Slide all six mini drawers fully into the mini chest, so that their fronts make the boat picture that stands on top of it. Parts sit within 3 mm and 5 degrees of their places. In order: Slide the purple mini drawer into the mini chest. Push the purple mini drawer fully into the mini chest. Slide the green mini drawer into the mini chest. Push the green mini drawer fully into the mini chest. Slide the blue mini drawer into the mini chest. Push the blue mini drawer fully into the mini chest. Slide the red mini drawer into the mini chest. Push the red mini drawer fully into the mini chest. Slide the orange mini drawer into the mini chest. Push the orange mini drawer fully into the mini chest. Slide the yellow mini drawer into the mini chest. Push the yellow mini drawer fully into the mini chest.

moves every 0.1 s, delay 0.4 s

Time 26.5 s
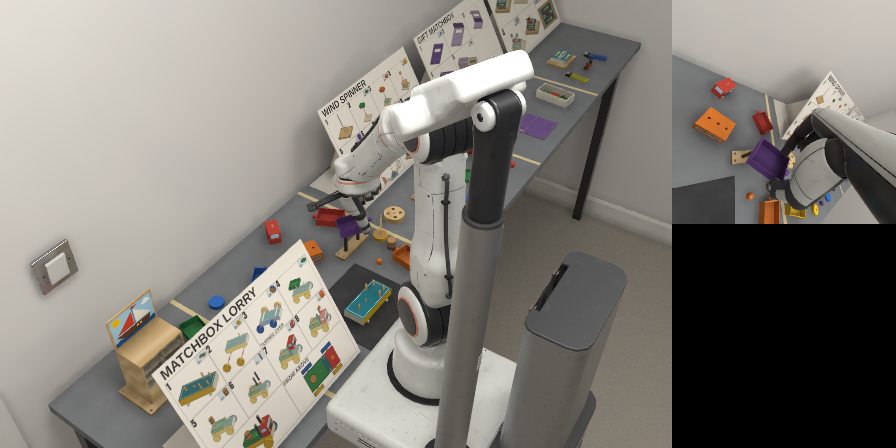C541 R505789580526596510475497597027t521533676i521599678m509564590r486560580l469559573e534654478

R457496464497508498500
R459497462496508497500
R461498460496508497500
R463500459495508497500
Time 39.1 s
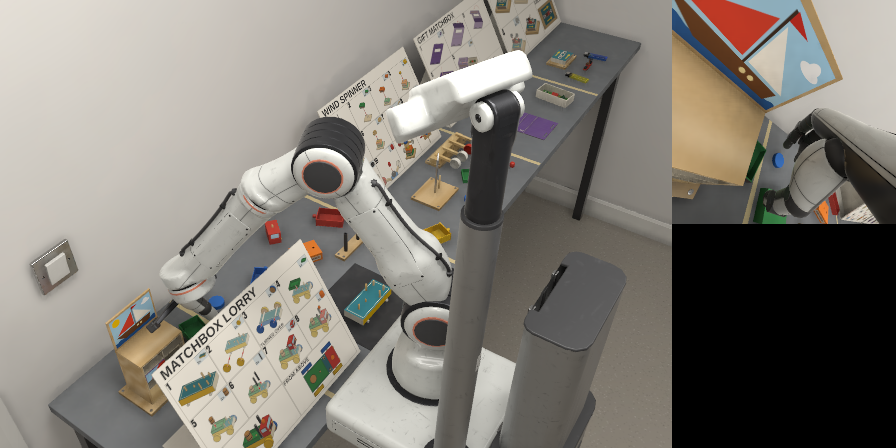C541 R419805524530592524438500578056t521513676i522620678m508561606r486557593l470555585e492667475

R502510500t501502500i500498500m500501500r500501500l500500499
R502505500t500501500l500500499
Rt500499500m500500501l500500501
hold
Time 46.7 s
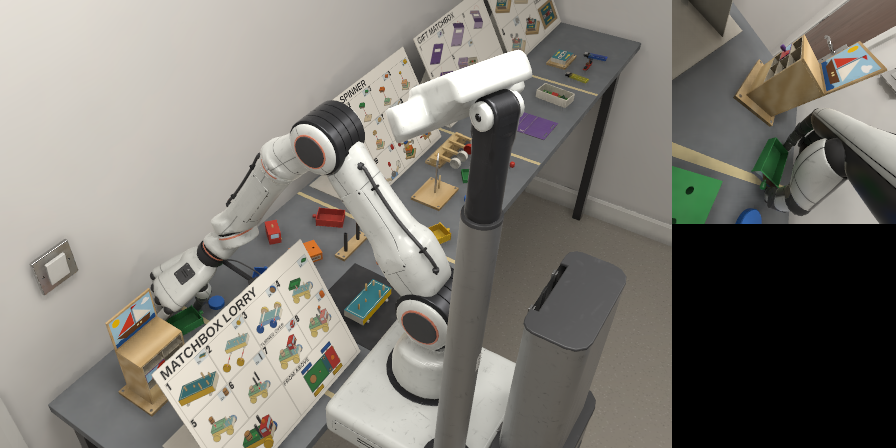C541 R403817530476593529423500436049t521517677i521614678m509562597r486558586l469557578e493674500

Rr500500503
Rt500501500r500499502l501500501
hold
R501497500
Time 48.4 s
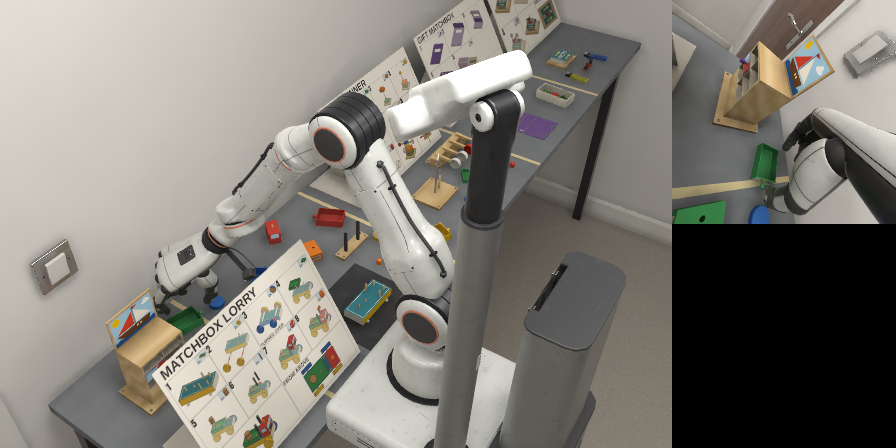C541 R408806529489597520406497465049t522517677i522615678m508561605r486557594l470555584e501666494

R502496502498518499500t500502500i500498500r500500499
R502496502499518499500t500505499i500494499m500500497r500500497l501500497
R502495502499519499500t500502500i500498500m500500501r500500499l501500500
R502495501499519499500i500501500m500500501r500500501
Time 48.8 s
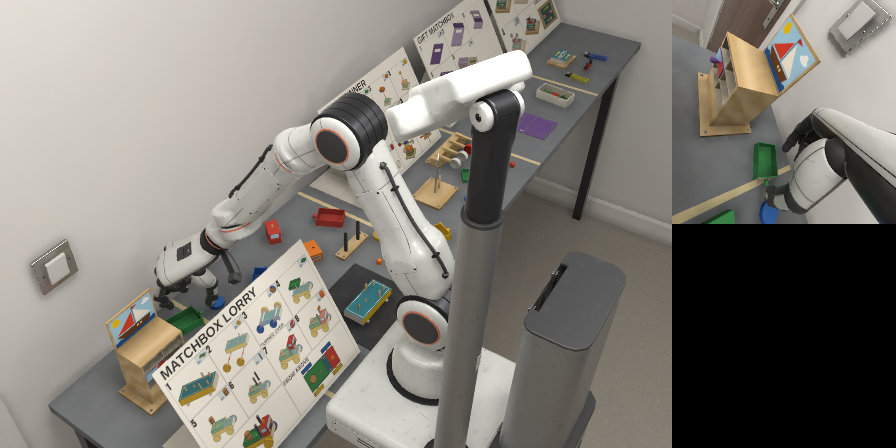C541 R409806530497599517401499489043t522522677i522610678m509562605r486557594l470555585e502665492

R502495501500518499500
R503495501500518499500
R504495501500519499500
R504495501500519499500
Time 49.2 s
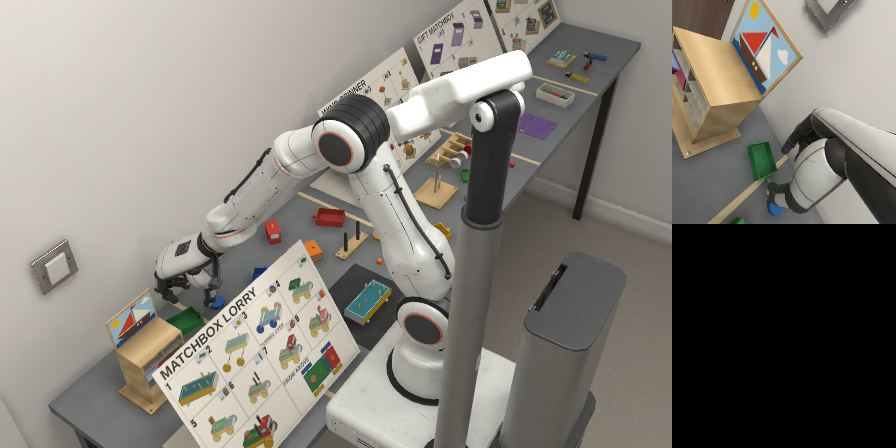C541 R410805531503599514402501518037t522525677i522606678m509562604r486557592l470555584e502664488

R504495500501518500500
R505496500501516500500
R505497499501515500500
R504497500501513500500
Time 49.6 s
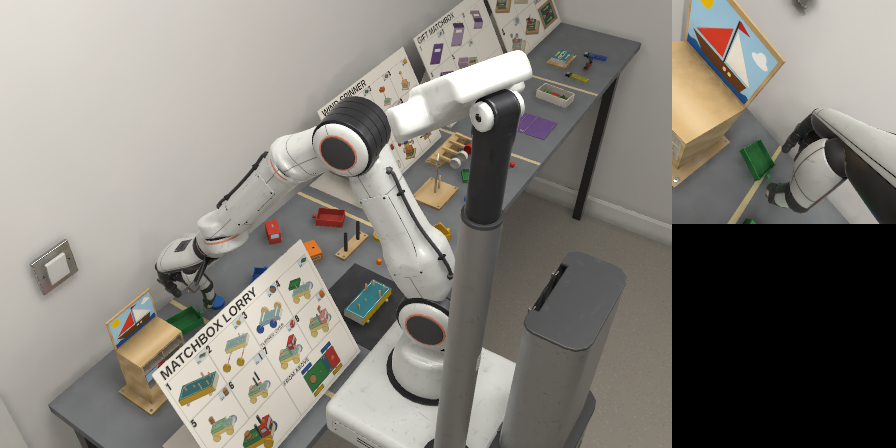C541 R411803532508599511411502545039t522525677i522608678m509562605r486557594l470555585e503663485

R504498499501511500500
R504499500500509500500
R504499499500507500500
R503499499501505500500
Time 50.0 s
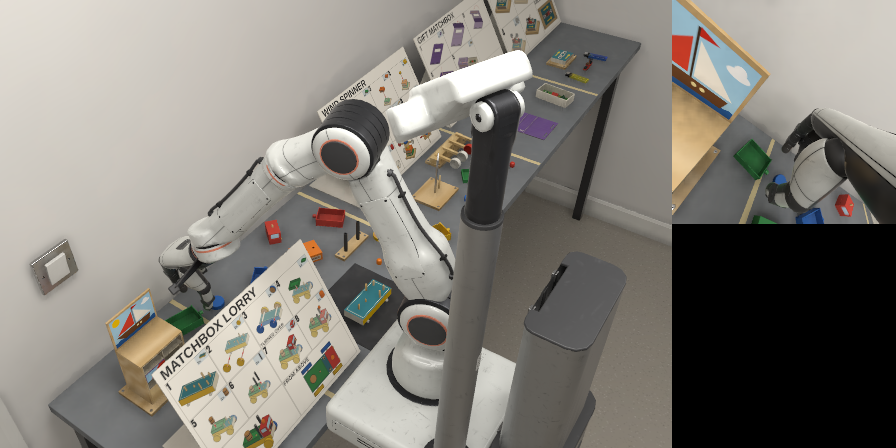C541 R413801532510599510425501566039t522525677i522608678m509562605r486557594l470555585e502662482

R502499500501503500500
R502499500500502500500
R502499500500501500500
hold
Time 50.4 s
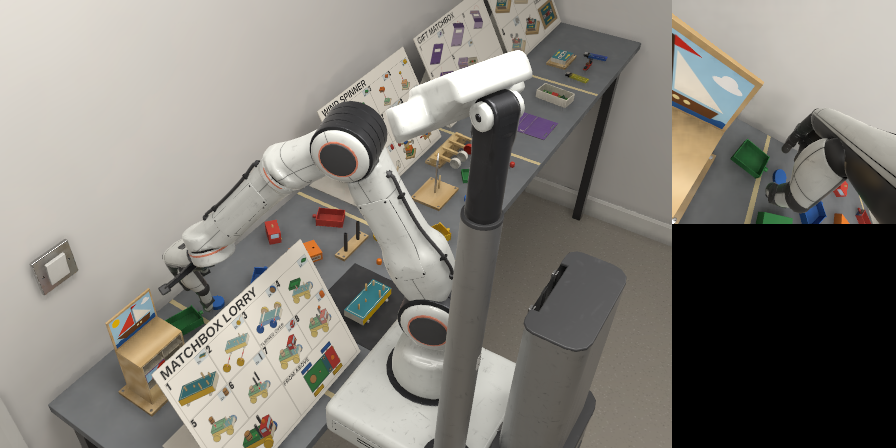C541 R414801531510599509434500575039t522525677i522608678m509562605r486557594l470555585e502663481

hold
R495508499
R489517498
R489522498500501500500
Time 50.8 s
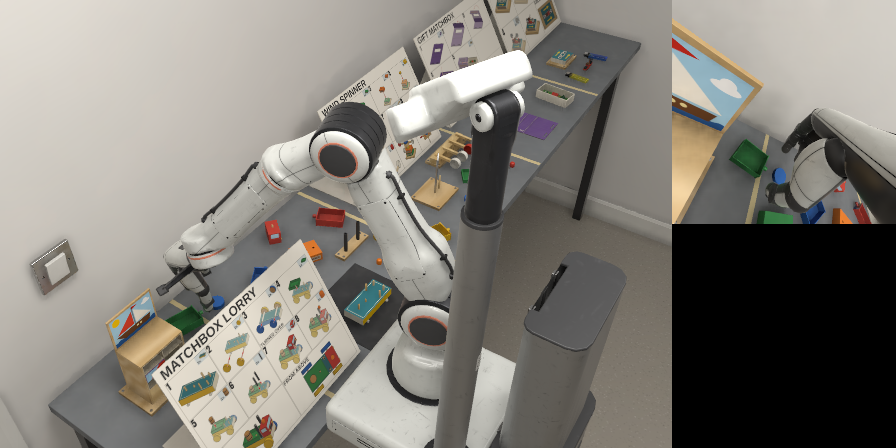C541 R415801532511599509436500577039t522525677i522608678m509562605r486557594l470555585e501663480

R492521499
R496518499
R500514500t500502500i500498500
R502511500t500505499i500497500m500500499r500500499l500500499
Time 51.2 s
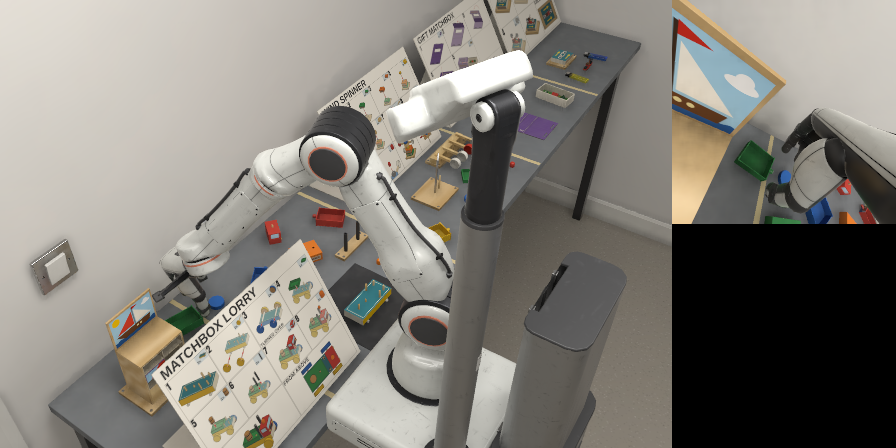C541 R411806531511599509436500577039t522525677i522608678m509562605r486557594l470555585e497665481

R502509500t500502500i500499500m500501500r499500500l499500500
R501505500t500503500i500498500m500500499r500500499l500500499
R501501500t500499500i499500500m500500501r500500501l500500501
Rl501500500
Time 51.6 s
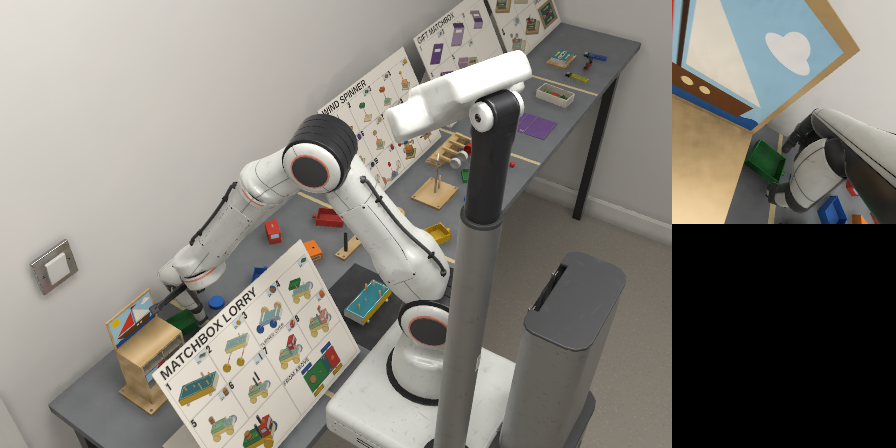C541 R410814531511599509437500578037t522526677i522608678m509562605r486557594l470555585e490669483

Rt500503500i500498500
Rt499505500i500495500
hold
Rt500504500i500496500
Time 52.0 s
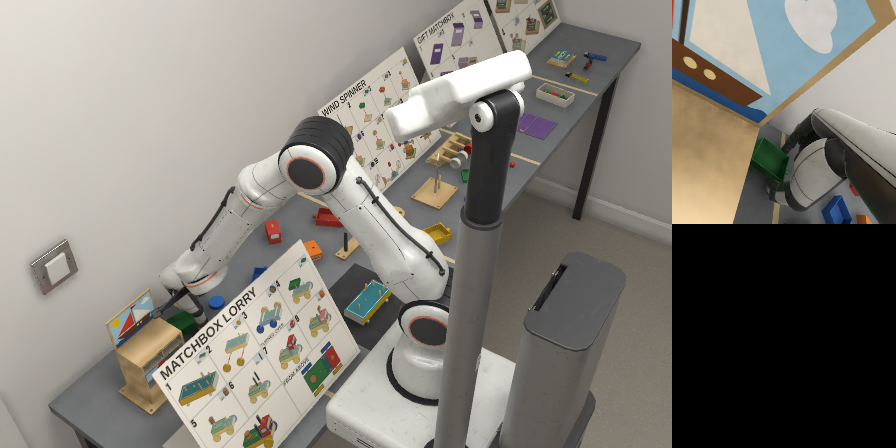C541 R410816531511599509437500578034t522528677i521606678m509562605r486557594l470555585e489671483

Rt501500500i500499500
Rt500504499i500496499m500500498r500500498l500500499
Rt500506499i500493499m500499495r500500496l501500496
Ri501494499r500500496
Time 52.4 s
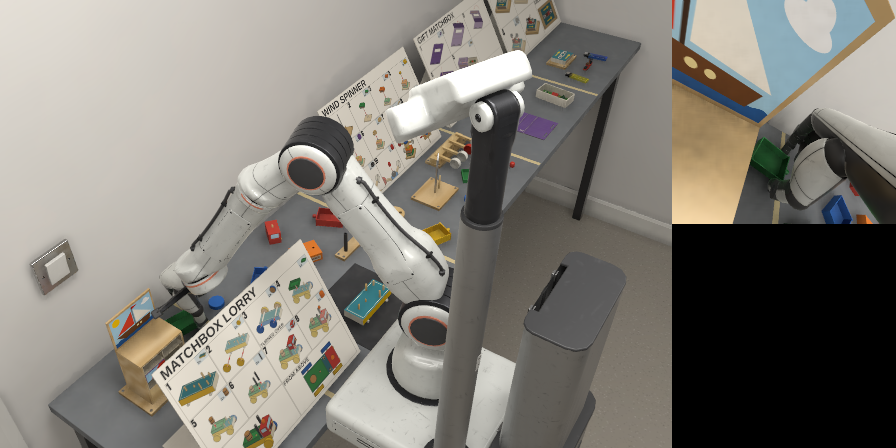C541 R410816531511599509437500578028t521532676i521602678m509562606r486557594l470555585e489671483

Ri501494499m500500495r500500496l501501496
Rt501506499m500500495r500500496l501501496
Rr500500496
R502497500m500500496r500501496l500501497
R504489497501503500500m500500496r500501496l500501497
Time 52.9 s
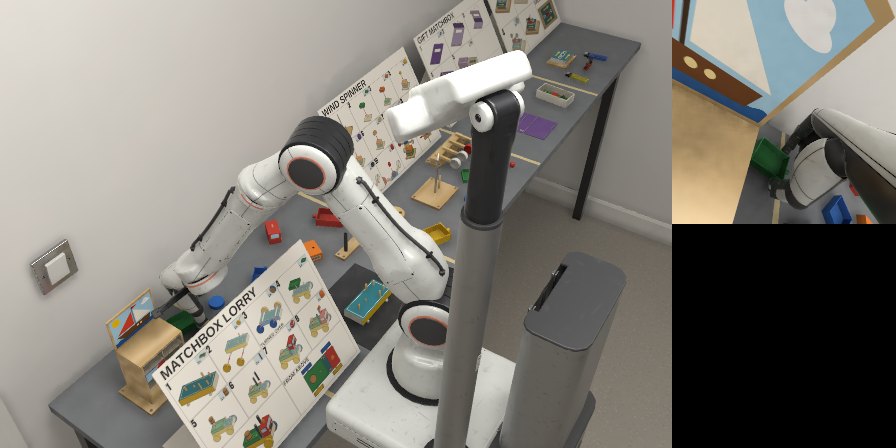C541 R410816531511599509437500578025t521534676i521601678m509561601r486557591l470555581e489671483

R506479493502507501500
R510468488502510501500m500501497r499501497l500501497
R513460485503513500500
R515454482503516499500m500502498r499502498l500501498
